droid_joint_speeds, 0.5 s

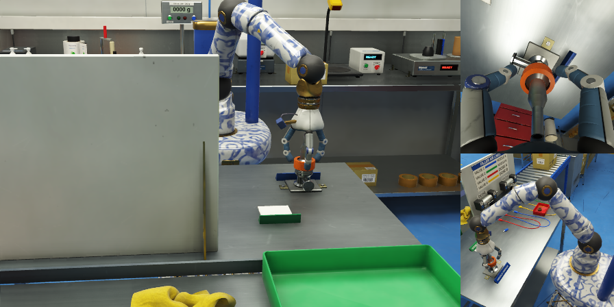R joints -5 35 29 89 -19 61 -135, 519 213 934, 0 0 -100, -99 10 0, 71, tips 0 -46 147, 37 21 147, -36 21 147. Torso joints 496. Base. Camera 1826 -144 1400, -94 11 -32, 11 99 1

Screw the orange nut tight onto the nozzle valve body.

[0.11, 0.05, 0.16, 0.01, -0.12, 0.01, -0.63, 0.54, 0.000, 0.009, 0.000, -0.002, -0.001, -0.001, 0.003, -0.003, 0.000, 0.000, 0.000, 0.000, 0.000]
